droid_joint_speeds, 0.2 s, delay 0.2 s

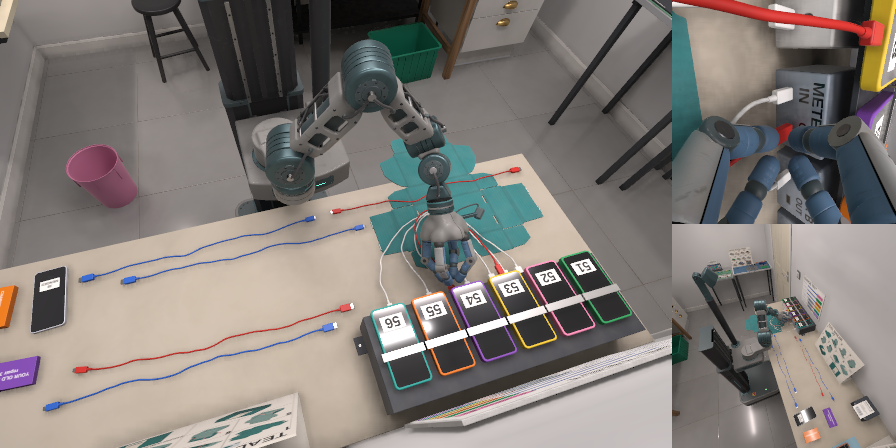R joints -3 -74 30 119 50 12 103, 555 312 869, 77 -1 -64, 44 -71 54, 19, tips 0 -19 157, 19 0 157, 0 19 157, -19 0 157. Torso joints 520. Base. Camera 779 -64 1668, -47 17 -86, 29 96 2

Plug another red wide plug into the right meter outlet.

[0.42, -0.57, -0.80, 0.90, -0.20, -0.35, -0.18, 0.88, 0.000, 0.000, 0.000, 0.000, 0.000, 0.000, 0.000, 0.000, 0.000, 0.000, 0.000, 0.000, 0.000, 0.000, 0.000, 0.00]
